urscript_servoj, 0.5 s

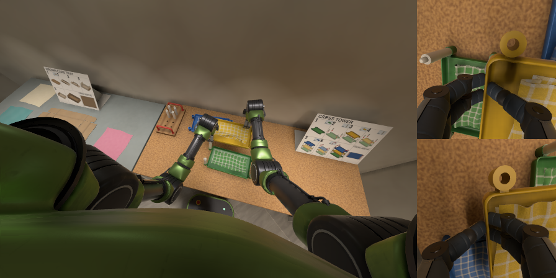R joints -11 27 69 -9 -65 -166, 658 -121 165, -14 -3 -99, -99 4 14, 0, tips 0 -7 145, 12 7 146, -12 7 146. L joints -17 4 101 -7 -74 -164, 506 90 166, -15 -3 -99, 99 -4 -14, 0, tips 0 7 145, 12 -7 146, -12 -7 146. Torso joints 824. Base. Camera 97 14 961, 45 10 -89, 22 -97 0
servoj([-0.2002, 0.4677, 1.2098, -0.1648, -1.1400, -2.8902]) # right
rq_move(255) # right
set_thumb([0.000, -0.007, 0.145]) # right
set_index([0.012, 0.007, 0.146]) # right
set_middle([-0.012, 0.007, 0.146]) # right
servoj([-0.3053, 0.0683, 1.7670, -0.1173, -1.2909, -2.8633]) # left
rq_move(255) # left
set_thumb([0.000, 0.007, 0.145]) # left
set_index([0.012, -0.007, 0.146]) # left
set_middle([-0.012, -0.007, 0.146]) # left
set_torso([0.824])
set_base([0.000, 0.000, 0.0000])

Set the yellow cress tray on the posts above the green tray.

servoj([-0.1779, 0.2751, 1.4959, -0.1584, -1.2371, -2.9075]) # right
set_thumb([0.000, 0.010, 0.136]) # right
set_index([0.012, -0.006, 0.139]) # right
set_middle([-0.012, -0.009, 0.138]) # right
servoj([-0.4099, -0.0551, 1.9031, -0.1612, -1.3184, -2.7767]) # left
set_thumb([0.000, -0.008, 0.137]) # left
set_index([0.012, 0.006, 0.139]) # left
set_middle([-0.012, 0.008, 0.139]) # left
set_base([0.000, 0.000, 0.0004])
